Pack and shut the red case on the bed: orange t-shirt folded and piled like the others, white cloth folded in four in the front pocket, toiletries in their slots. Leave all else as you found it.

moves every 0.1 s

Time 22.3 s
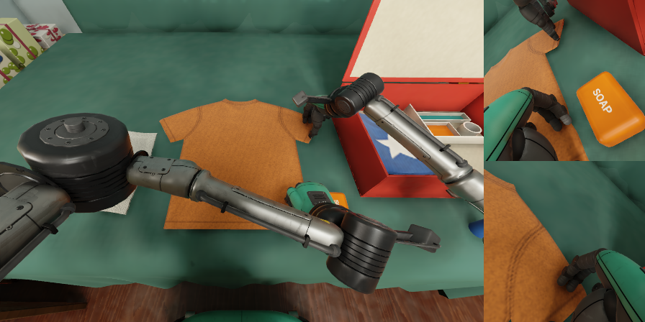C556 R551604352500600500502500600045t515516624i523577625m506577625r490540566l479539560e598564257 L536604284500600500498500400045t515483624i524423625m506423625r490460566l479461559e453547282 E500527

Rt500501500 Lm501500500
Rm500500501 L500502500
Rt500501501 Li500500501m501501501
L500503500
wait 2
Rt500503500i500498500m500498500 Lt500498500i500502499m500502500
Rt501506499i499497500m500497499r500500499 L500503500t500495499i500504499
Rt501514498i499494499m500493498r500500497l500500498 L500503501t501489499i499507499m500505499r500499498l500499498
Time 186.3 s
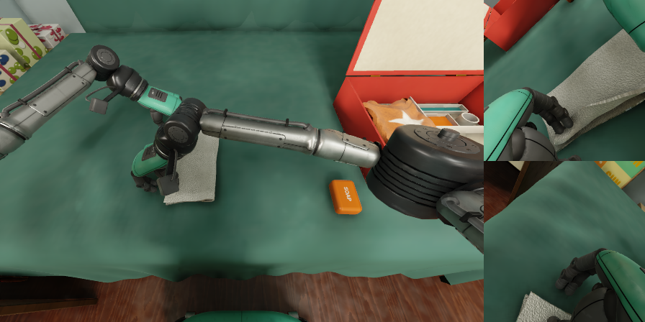C556 R452602301502600500400502499034t515523625i524572626m506571625r490540566l479539560e556550281 L452602344501600500400501500033t515477625i524429625m507428626r490460566l478461559e403551268 E500527

R492500502500500501500e493498501 L492500497500500501500
R492500502500500501500e494497501 L492500498
R493499501 L492499499
R493497500 L493498499
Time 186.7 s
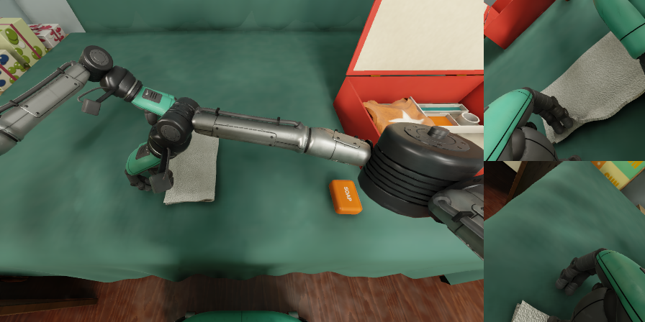C556 R448602302500600500400500499034t515523625i524572626m506571625r490540566l479539560e552550281 L448602343500600500400500500033t515477625i524429625m507428626r490460566l478461559e402551267 E500527

R494494500 L495494499
R495491500 L495491499
R496488499 L495488500
R496487499 L496487500
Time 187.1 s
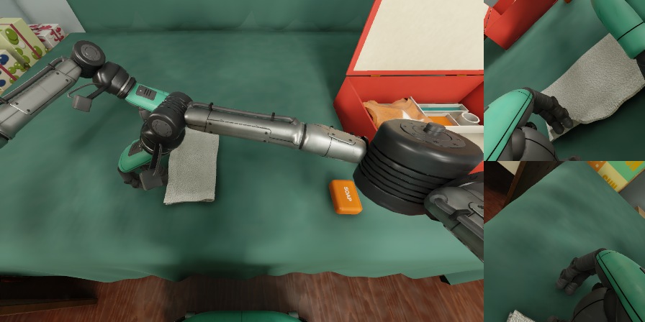C556 R446598302500600500400500499034t515523625i524572626m506571625r490540566l479539560e551548282 L446599343500600500400500500033t515477625i524429625m507428626r490460566l478461559e400550266 E500527

R496487499 L497487500
R497489500 L497488499
R499493500
R500497500 L500497500
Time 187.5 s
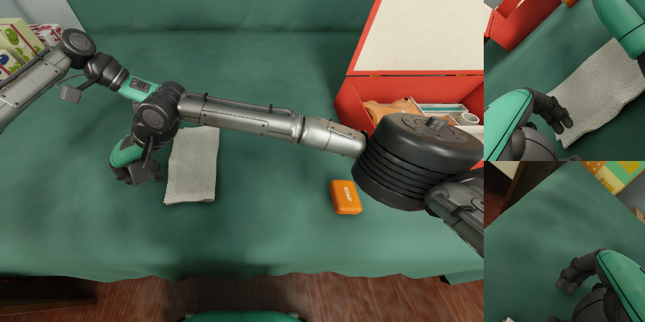C556 R445594302500600500400500499034t515523625i524572626m506571625r490540566l479539560e549546282 L445595343500600500400500500033t515477625i524429625m507428626r490460566l478461559e400548266 E500527

hold
hold
R504498502500504500500t500498500i500502500m500502500 L497497499500498501500
R508497504500509500500t500494500i500506500m500506500 L493494499500496501500
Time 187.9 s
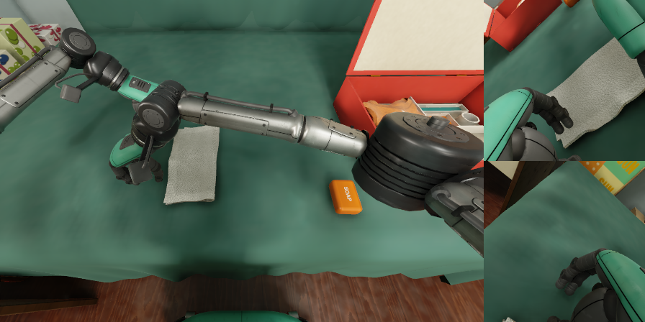C556 R445594302500600500400500501035t515522625i524572626m506572625r490540566l479539560e550546282 L445594343500600500400500499033t515477625i524429625m507428626r490460566l478461559e399548266 E500527

R511496506500511501500t500494500 L490492499500495500500
R512496507500512501500 L489492500500494500500
R513496508500513500500 L489492500500494500500
R513496509500514500500 L488492499500494500500
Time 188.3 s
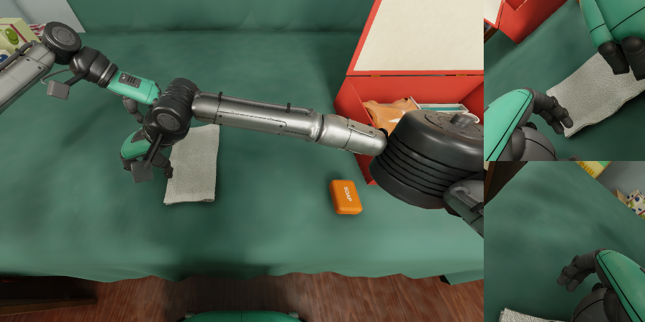C556 R450592305500600500402500519046t515517625i524578626m506577625r490540566l479539560e556546283 L440591343500600500400500491033t515477625i524429625m507428626r490460566l478461559e396547264 E500527

R513497510500515500500e512494501 L487491498500493500500
R513497512500516500500 L487491498500492500500
R512497512500516499500 L487490498500492500500
R513498513500517499500 L486490498499492500500
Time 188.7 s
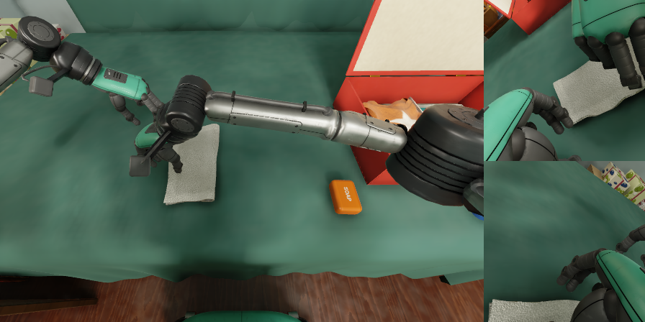C556 R455591310499600500408499538046t515517625i524578626m506577625r490540566l479539560e561544283 L435588343500600500402500481033t515477625i524429625m507428626r490460566l478461559e392546260 E500527

R512498514500517500500 L486490498499492500500e489492491
R511499515500517500500 L486490498500492500500
R509499515500518500500 L485490498500491500500
R508499516500518500500 L485490498500491500500
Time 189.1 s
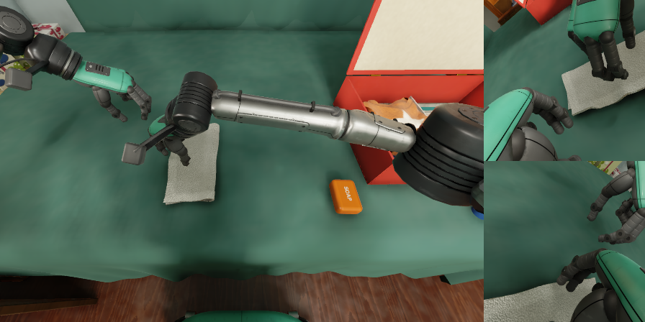C556 R460591316500600500422500563046t515517625i524578626m506577625r490540566l479539560e563544283 L429583342500600499405499468033t515477625i524429625m507428626r490460566l478461559e388543256 E500527

R508500517500518500500 L486491497500491500500
R507501518500518500500e495497501 L485491496500491500500
R507502519500518499500 L486491495500491500500
R507503520501518499500 L486491494500491500500
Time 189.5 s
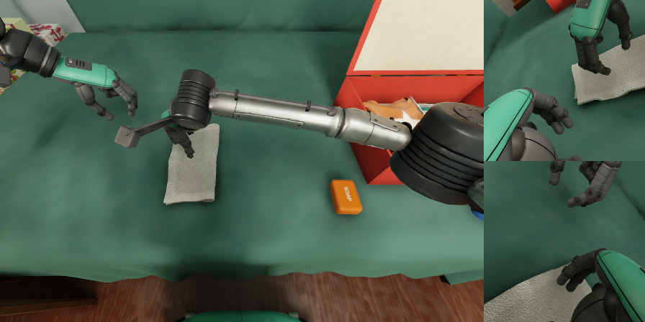C556 R463591323499600499439500579046t515517625i524578626m506577625r490540566l479539560e561543283 L423580341500600500410500457033t515477625i524429625m507428626r490460566l478461559e384541252 E500527

R506504520501518500500 L486492493500491500500
R505504521500518500500 L486492492500491500500
R505505521500517500500 L487492492500492500500
R504506521500516500500 L488492491500492500500
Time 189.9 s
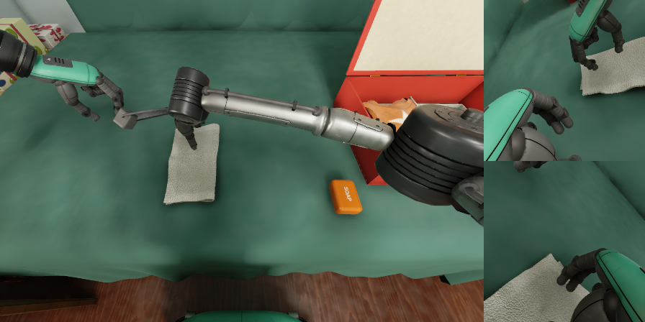C556 R465593333500600500464500593046t515517625i524578626m506577625r490540566l479539560e556544283 L417577337500600500417500445033t515477625i524429625m507428626r490460566l478461559e380539245 E500527

R504506521500516500500 L489493492500492500500
R503505520500515500500 L489493492500493500500
R502506519501514500500 L490494492500493500500
R502506519501513499500e482497500 L491494491500493500500
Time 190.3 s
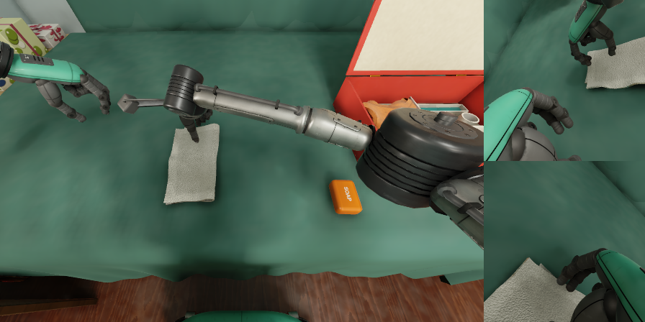C556 R467596342499600500485500599046t515517625i524578626m506577625r490540566l479539560e550545283 L412574334500600500423500436033t515477625i524429625m507428626r490460566l478461559e376536239 E500527

R501505517501512499500 L491495492500494500500
R500504515500511500500 L492495494500495500500
R500503509 L496497496
hold
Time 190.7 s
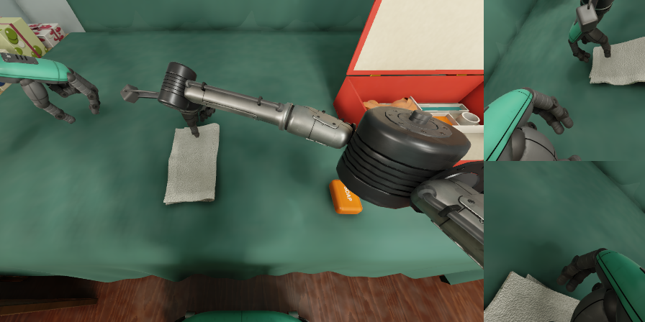C556 R467598348500600499500501600046t515517625i524578626m506577625r490540566l479539560e543544282 L409572332500600500428500431033t515477625i524429625m507428626r490460566l478461559e374534235 E500527

R500500500501500500500
hold
hold
hold
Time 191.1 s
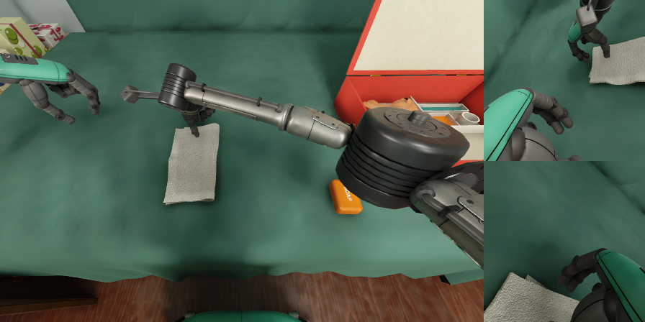C556 R467598348500600500500500600046t515517625i524578626m506577625r490540566l479539560e543544282 L409572331500600500428500431033t515477625i524429625m507428626r490460566l478461559e374534235 E500527

hold
R496499501502500500500
R491499502505500500500
R488500502507500500500
R488501501508500500500
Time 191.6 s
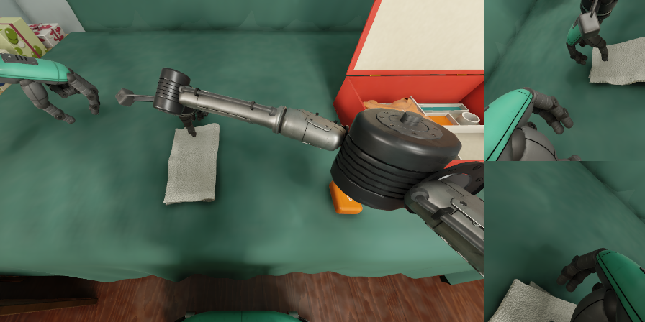C556 R464598349500600506500494600046t515517625i524578626m506577625r490540566l479539560e541545282 L409572331500600500428500431033t515477625i524429625m507428626r490460566l478461559e374534235 E500527

R490502501508500500500
R491502500508500500500
R493504500507501500500
R495506499506500500500
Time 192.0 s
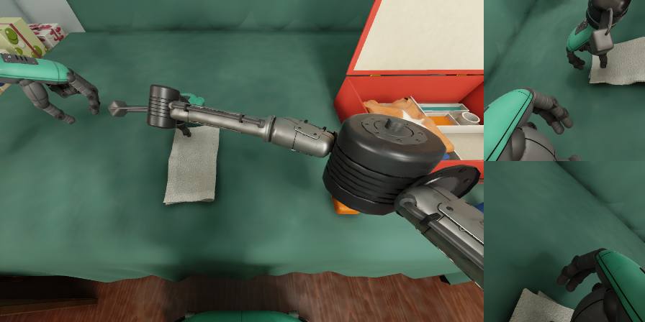C556 R460599350500599516500484599046t515517625i524578626m506577625r490540566l479539560e538546281 L409572331500600500428500431033t515477625i524429625m507428626r490460566l478461559e374534235 E500527

R498505499
hold
R500500500
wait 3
R500500500
R500501500
